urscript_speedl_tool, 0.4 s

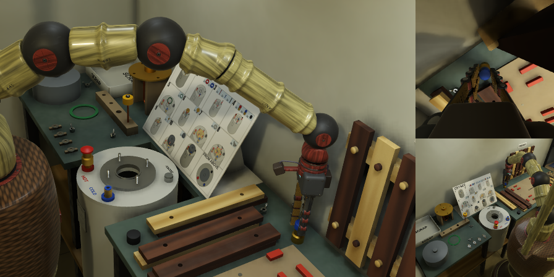R 303 929 1086, 0 100 0, 1 0 -100, 28. Base. Camera 986, 4 54 84, 100 -7 0

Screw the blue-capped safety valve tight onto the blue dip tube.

speedl(in_tool([-0.045, -0.009, -0.112, 0.00, 0.00, -0.55]), a=5)
rq_move(212)
set_base([0.000, 0.000, 0.000])
